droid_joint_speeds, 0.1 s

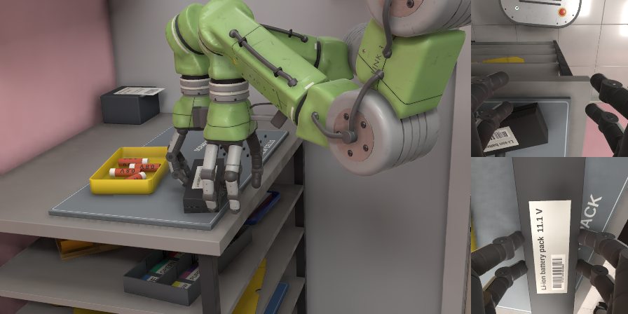R joints -27 -22 55 74 51 -135 -123, 399 -29 39, 0 1 -100, -93 -36 0, 50, tips 18 -31 146, 18 35 146, -18 35 146, -18 -32 146. L joints -31 -39 48 104 120 148 64, 296 69 57, 0 0 -100, -5 100 0, 84, tips 19 50 147, 18 -50 146, -18 -49 147, -18 50 147. Torso joints 789. Base. Camera -79 899 425, 39 -86 -32, -92 -39 -5

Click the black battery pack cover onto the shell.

[0.01, 0.08, -0.14, -0.03, -0.10, 0.15, -0.12, 0.72, 0.000, 0.000, 0.000, 0.000, 0.000, 0.000, 0.000, 0.000, 0.000, 0.000, 0.000, 0.000, 0.01, 0.01, 0.01, -0.01, 0.00, 0.01, -0.01, 0.33, 0.000, 0.000, 0.000, 0.000, 0.000, 0.000, 0.000, 0.000, 0.000, 0.000, 0.000, 0.000, -0.001, 0.000, 0.000, 0.00]
